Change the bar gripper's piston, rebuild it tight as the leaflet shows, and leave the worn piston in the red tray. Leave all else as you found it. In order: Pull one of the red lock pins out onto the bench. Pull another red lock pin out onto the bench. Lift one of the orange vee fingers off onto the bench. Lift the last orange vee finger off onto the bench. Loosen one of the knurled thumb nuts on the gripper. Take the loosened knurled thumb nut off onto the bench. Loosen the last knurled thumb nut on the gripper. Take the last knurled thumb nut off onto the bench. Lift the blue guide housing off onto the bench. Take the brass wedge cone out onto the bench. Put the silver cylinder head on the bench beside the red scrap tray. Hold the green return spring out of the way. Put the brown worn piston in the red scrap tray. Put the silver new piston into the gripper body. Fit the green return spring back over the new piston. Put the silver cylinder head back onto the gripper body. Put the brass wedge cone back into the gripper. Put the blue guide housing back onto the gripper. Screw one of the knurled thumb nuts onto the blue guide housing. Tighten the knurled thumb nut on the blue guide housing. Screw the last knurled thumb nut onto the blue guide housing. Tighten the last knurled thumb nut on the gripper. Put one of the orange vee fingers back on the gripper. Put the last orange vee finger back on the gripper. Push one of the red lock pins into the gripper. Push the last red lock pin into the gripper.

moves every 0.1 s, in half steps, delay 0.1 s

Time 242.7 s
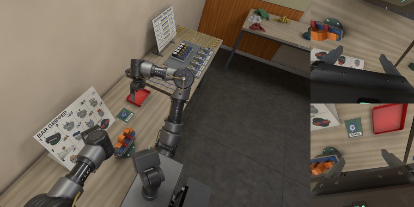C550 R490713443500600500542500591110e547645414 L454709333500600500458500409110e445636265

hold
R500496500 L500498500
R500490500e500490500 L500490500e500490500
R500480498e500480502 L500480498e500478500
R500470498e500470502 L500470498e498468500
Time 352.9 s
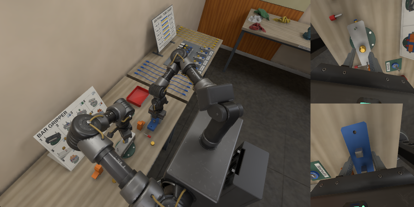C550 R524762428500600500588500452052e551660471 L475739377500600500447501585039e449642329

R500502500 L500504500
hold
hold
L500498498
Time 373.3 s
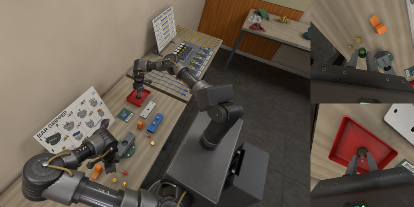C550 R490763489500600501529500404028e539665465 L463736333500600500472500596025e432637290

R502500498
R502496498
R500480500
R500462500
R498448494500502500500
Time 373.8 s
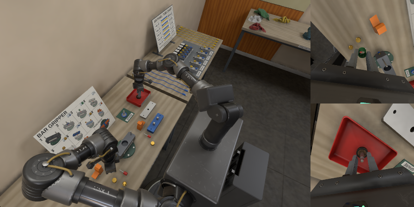C550 R490762489500600501529500404028e540664465 L463736333500600500472500596025e432637290

R493442484500506500500
R477450455498520500500
R463464426498538500500
R452480405500550500500
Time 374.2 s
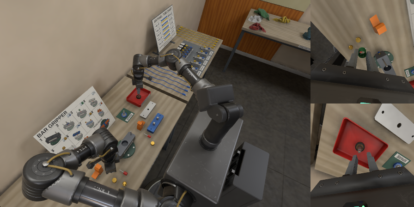C550 R488751485500600500522500402028e541657466 L464736333500600500472500596025e432637290

R445492395500558498500
R445504393500560498500e448508467
R447510395500560500500e447504463
R451514401500554500500e447508461
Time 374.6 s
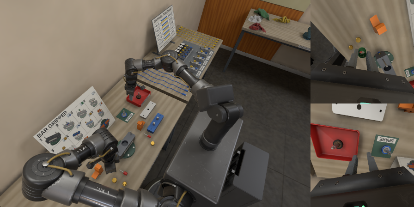C550 R478748466500600500487500401028e533658461 L463736333500600500472500596025e432637290

R458514417500542500500e451506459
R468516438498524500500e462502466
R481514461
R491510481500502500500
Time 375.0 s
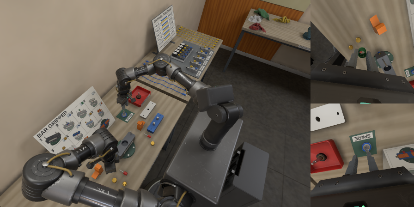C550 R468752445500600500453500412028e523658452 L463736333500600500472500596025e432637290

R495508490
hold
hold
hold
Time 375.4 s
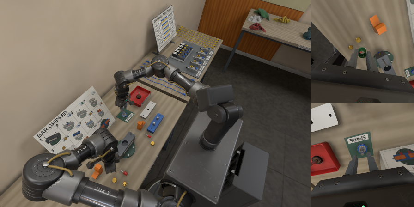C550 R466753443500600500452500412028e521660451 L463736333500600500472500596025e432637290

hold
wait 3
R500518502
R502536502
R502542500
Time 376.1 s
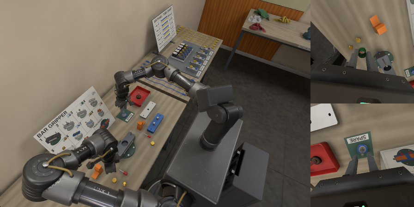C550 R466756443500600500452500412028e521660451 L463736333500600500472500596025e432637290

R502538502
R500526502
R500514500
R500504500
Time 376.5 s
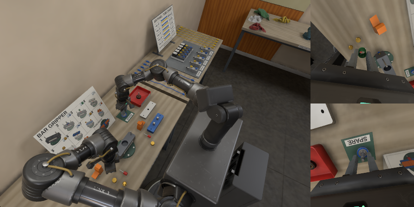C550 R466763443500600500452500412028e520666450 L463736333500600500472500596025e432637290

R500502498
R500500498500500500478
hold
R500500500
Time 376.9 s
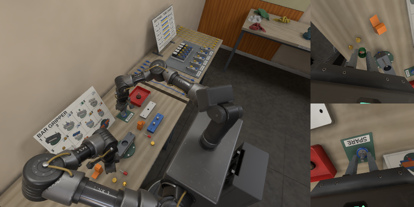C550 R466763443500600500452500412021e520666449 L463736333500600500472500596025e432637290

hold
hold
hold
R502480498
R503456490500496500500
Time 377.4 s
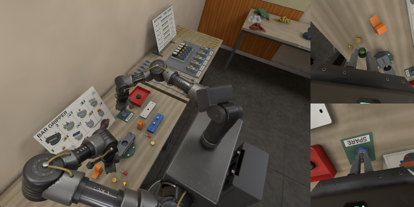C550 R466763443501600500452500412011e520666449 L463736333500600500472500596025e432637290

R505434462500484502500
R509426427500472500500
R513432401500462500500
R514446385500454498500
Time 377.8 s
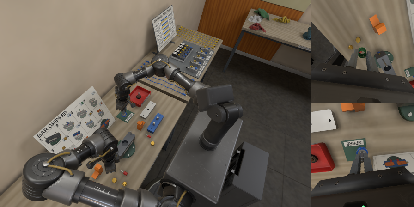C550 R467751435500600500462500408011e521658451 L463736333500600500472500596025e432637290

R516460377500450498500e469454462
R516468375498450500500e462448448
R520476376498452500500e462458444
R520484374500452498500
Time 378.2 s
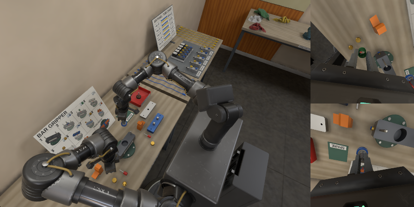C550 R471742407499600500501500400011e516648443 L463736333500600500472500596025e432637290

R516492381500460498500
R515500389498468500500
R511510421498482500500
R507514451
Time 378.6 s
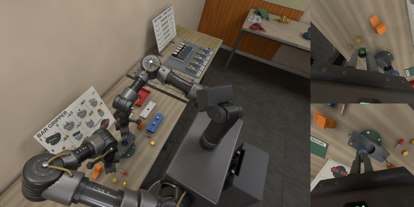C550 R474740385500600500526500403011e507645430 L463736333500600500472500596025e432637290

R505514478
R501510492
R500506500
R500502500
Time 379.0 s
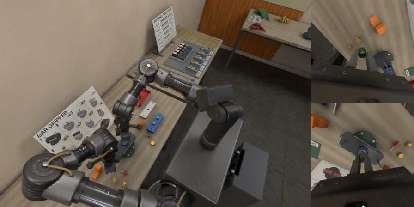C550 R475743378500600500528500404011e504648425 L463736333500600500472500596025e432637290

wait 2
R500500500
R500506500
R500510500
R500510500
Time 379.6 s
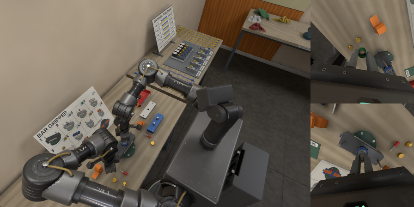C550 R475744378500600500528500404011e504649425 L463736333500600500472500596025e432637290

R500510500
R502510500
R500510500
R500510502
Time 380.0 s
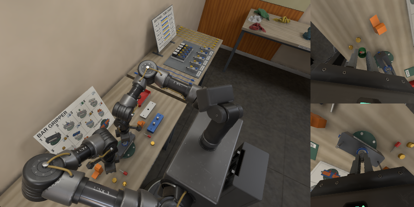C550 R475747378500600499528500404011e503651425 L463736333500600500472500596025e432637290

R502510502502500500500
R502510502
R502512502
R500512502
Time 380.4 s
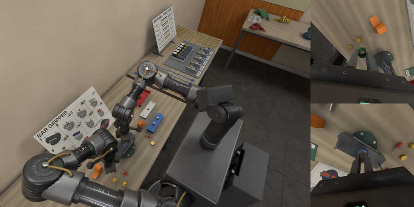C550 R475749378500600500528500404011e503652424 L463736333500600500472500596025e432637290

R500510502
R502508502
R500506502
hold
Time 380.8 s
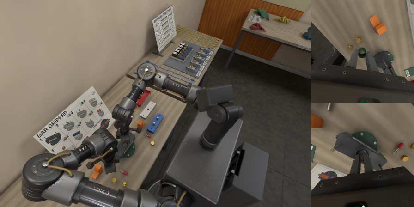C550 R475751378500600500528500404011e503654424 L463736333500600500472500596025e432637290

hold
R502500502
hold
R502500502500500500517
hold
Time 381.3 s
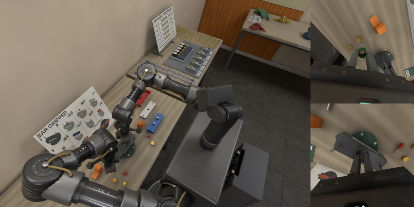C550 R475752378500600500528500404011e503654424 L463736333500600500472500596025e432637290

hold
R500500500
hold
hold
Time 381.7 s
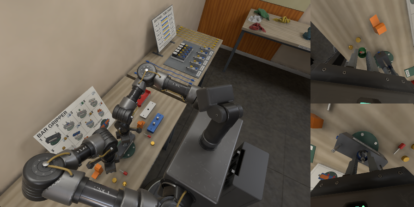C550 R475752378500600500528500404028e503655425 L463736333500600500472500596025e432637290

R500490498
R500470498
R502450502
R505436508
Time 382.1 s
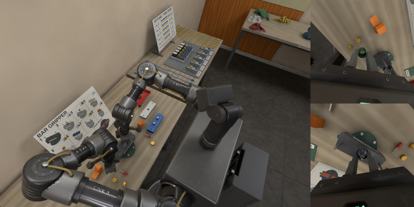C550 R475748378500600500528500404028e503653425 L463736333500600500472500596025e432637290

R512436527500494500500 L502496502
R526452556500486500500e537454550 L503488508
R538474586500478500510e551468569 L506482524500502500500
R545496603500472498500e562486584 L513480543500506500500
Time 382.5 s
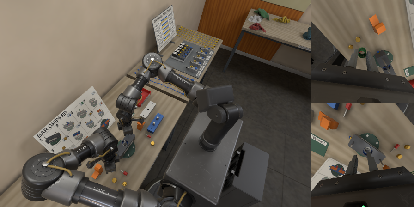C550 R478737384499600500533501406028e508643431 L464735333500600500472500596025e432636290

R550516611500466498519e568502588 L518486561500510500500
R550526613500464500500e572508583 L519490575500514500500
R547534607500464500511 L519496579500514500500
R547538605500464500500 L519500581500516500500
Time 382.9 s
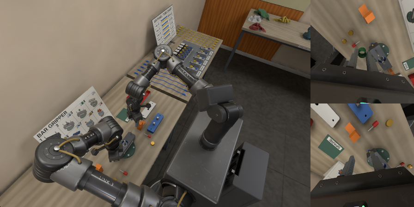C550 R488739407500600500554500416047e522642449 L467732345500600500478500598025e436634301

R547542605500464500509 L522504583502516500500
R545546605500464500500 L524508583502516500500
R547550603502464500503e571522547 L521512579500514500500
R547550603502466500500e573532543 L517514571500514500500e536510562
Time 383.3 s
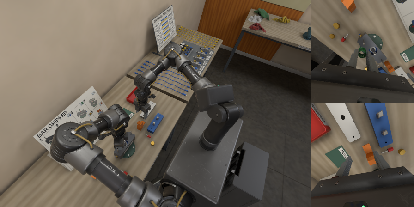C550 R499749432500600499577500436068e538647463 L472733365500600500491500600025e443635316

R543548597500472500500e573546541 L514516555502510500500e531508548
R540548588500480500500 L511516539e522510535
R531542568502488500500 L508516526e511516521
R519530547e533534514 L503514514
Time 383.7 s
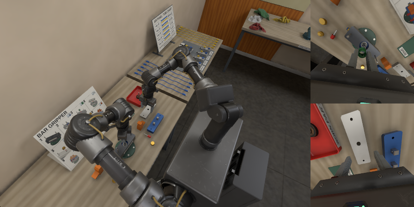C550 R507759450500600499587500450068e553655471 L475736375500600500497500600025e449638327

R510520523e525534512 L500510506
R507512514e515520507 L500506502
R502506506e502504504 L500504500
R502502502500500500500
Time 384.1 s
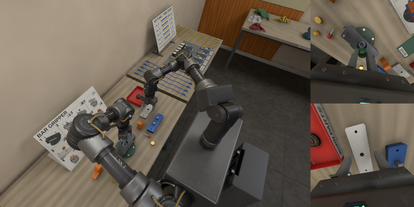C550 R510764457500600500588500452068e559661473 L475739378500600500497500600025e450640329

hold
hold
R498500498
hold
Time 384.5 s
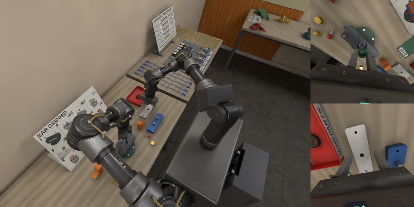C550 R510764457500600500588500452068e559661473 L475739378500600500497500600025e450640329

R498504498 L500504498
R500506500 L500508498
R500508500 L500512500
R500510500 L500512500
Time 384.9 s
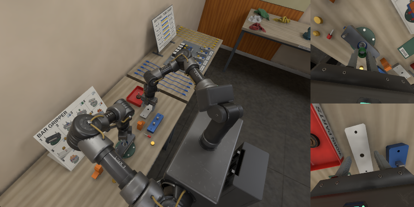C550 R510765457500600500588500452068e558662473 L475740377500600500497500600025e450641329

R500510498 L500510500
R500510498 L500510500
R500510498 L500510500500502500500
R500510500 L500512500
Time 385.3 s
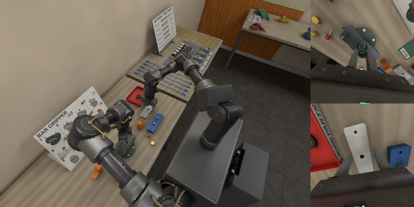C550 R510767457500600500588500452068e558663473 L475743378500600500497500600025e450643330

R500510500 L500512500
R500510500 L500512498
R500508500 L500510498
R500506500500500500475 L500510500
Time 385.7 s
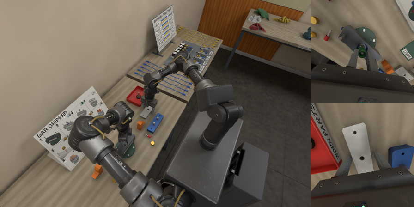C550 R510770457500600500588500452068e557664473 L475745377500600500498500600025e450645330

L500510500
R500502500 L500512500
L500512500
L502512500
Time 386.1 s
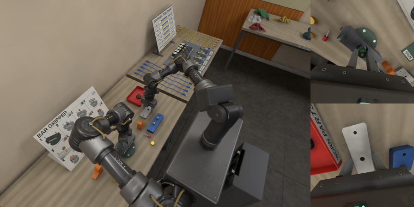C550 R510770457500600500588500452052e557665473 L475747378500600500498500600025e450647331

L502510500
L500510500
L500510500
L500512498
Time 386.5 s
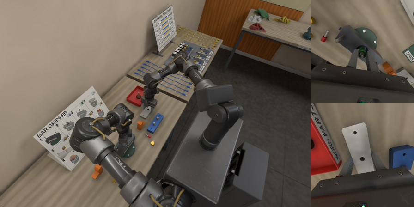C550 R510770457500600500588500452052e557665473 L475750378500600500498500600025e450649331

L500510498
L500508500
L500506500
L500502500
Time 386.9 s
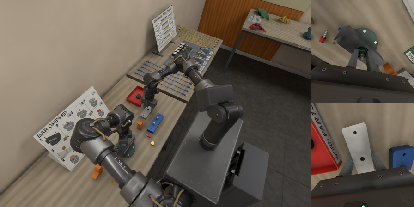C550 R510770457500600500588500452052e557665473 L475752377500600500498500600025e450650331

hold
hold
hold
L500502500500500500516
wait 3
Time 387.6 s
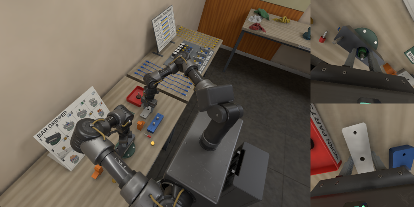C550 R510770457500600500588500452052e557665473 L475752377500600500498500600041e450651331

R500498498 L500496500
R500478498 L500482500
R498454494 L500466498
R488422477 L502450494500498500500
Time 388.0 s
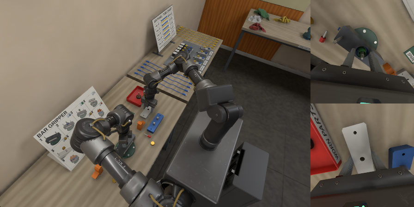C550 R510769457500600500588500452052e557664473 L475751378500600500498500600041e450650331

R483402455 L501440488500494500500
R471402432 L502446470500484500500
R460414412e444446474 L505460450500472500500e481466463
R453430397e427450463 L505488425500458500500
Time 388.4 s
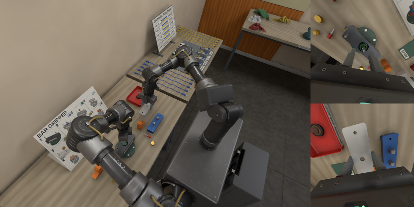C550 R507754451500600500588500452052e555654472 L475741376500600500494500600041e448642327

R453444391e421464457 L506512409500448500500
R452456389e416474449 L510532403498444500500
R450462385e412476440 L510542403498442500500
R450472385e409462424 L510550407500442498500
